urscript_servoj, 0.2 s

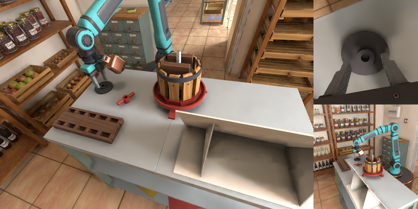R joints 40 4 108 0 68 -100, 534 -394 43, 0 1 -100, -87 50 0, 56. Camera 1179 -123 508, -68 0 -74, 11 99 -10
servoj([0.6963, 0.0702, 1.8801, 0.0080, 1.1882, -1.7456])
rq_move(126)

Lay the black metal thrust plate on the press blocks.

sync()
